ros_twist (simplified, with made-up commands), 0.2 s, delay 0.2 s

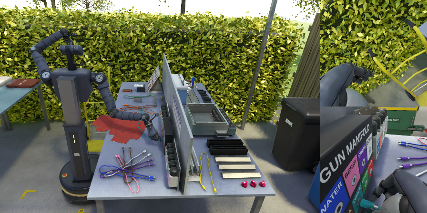R -317 -749 59, -4 -60 -80, -100 6 1, 3, tips 13 35 124, 16 60 125, 6 45 63, -10 43 56, -22 42 51. L 530 143 589, 0 0 -100, -100 0 0, 96, tips 15 12 123, 21 -106 124, 4 -106 125, -13 -107 122, -28 -104 102. Base. Camera -1733 -626 1081, 89 -7 -45, -6 -100 4

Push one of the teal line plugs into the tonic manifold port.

right_twist: {linear: {x: -0.005, y: 0.002, z: -0.002}, angular: {x: 0.00, y: 0.00, z: 0.00}}
right_gripper: {position: 0.002}
right_thumb: {thumb_x: 0.000, thumb_y: 0.000, thumb_z: 0.000}
right_index: {index_x: 0.000, index_y: 0.000, index_z: 0.000}
right_middle: {middle_x: 0.000, middle_y: 0.000, middle_z: 0.000}
right_ring: {ring_x: 0.000, ring_y: 0.000, ring_z: 0.000}
right_little: {little_x: 0.000, little_y: 0.000, little_z: 0.000}
left_twist: {linear: {x: -0.002, y: -0.007, z: 0.004}, angular: {x: 0.00, y: 0.00, z: 0.00}}
left_gripper: {position: 0.096}
left_thumb: {thumb_x: 0.000, thumb_y: 0.000, thumb_z: 0.000}
left_index: {index_x: 0.000, index_y: 0.000, index_z: 0.000}
left_middle: {middle_x: 0.000, middle_y: 0.000, middle_z: 0.000}
left_ring: {ring_x: 0.000, ring_y: 0.000, ring_z: 0.000}
left_little: {little_x: 0.000, little_y: 0.000, little_z: 0.000}
cmd_vel: {linear: {x: 0.000, y: 0.000}, angular: {z: 0.00}}
